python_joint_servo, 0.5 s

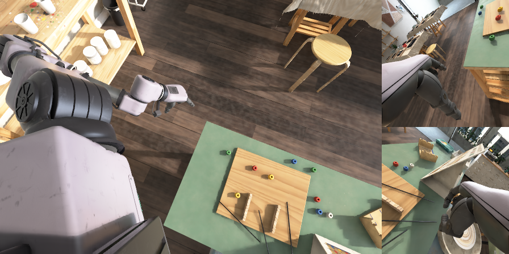R joints -15 -2 123 -19 -77 37, 372 -312 134, 2 8 -100, 80 -60 -3, 5, tips 15 32 108, 22 61 109, 5 44 74, -11 40 66, -27 38 60. L joints -59 53 129 -9 -36 60, 245 377 124, 0 0 -100, -100 0 0, 72, tips 15 12 123, 26 -105 125, 5 -44 75, -11 -40 66, -27 -38 59. Torso joints 606. Base. Head 70 72. Camera 178 49 850, 11 29 -95, 94 -34 0
right.servo_j([-0.263, -0.030, 2.143, -0.334, -1.342, 0.638])
right.gripper.move(0.005)
right.move_thumb(0.015, 0.032, 0.108)
right.move_index(0.022, 0.061, 0.109)
right.move_middle(0.005, 0.044, 0.074)
right.move_ring(-0.011, 0.040, 0.066)
right.move_little(-0.027, 0.038, 0.060)
left.servo_j([-1.035, 0.922, 2.252, -0.154, -0.620, 1.045])
left.gripper.move(0.072)
left.move_thumb(0.015, 0.012, 0.123)
left.move_index(0.026, -0.105, 0.125)
left.move_middle(0.005, -0.044, 0.075)
left.move_ring(-0.011, -0.040, 0.066)
left.move_little(-0.027, -0.038, 0.059)
torso.move(0.606)
base.move(0.000, 0.000, 0.000)
head.move(1.220, 1.252)

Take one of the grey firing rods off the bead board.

right.servo_j([-0.252, -0.033, 2.172, -0.333, -1.379, 0.623])
right.move_thumb(0.015, 0.032, 0.109)
right.move_index(0.022, 0.061, 0.110)
left.servo_j([-1.150, 1.138, 2.237, -0.367, -0.604, 1.434])
left.move_index(0.026, -0.104, 0.124)
left.move_little(-0.027, -0.038, 0.060)
torso.move(0.553)
head.move(1.220, 1.288)
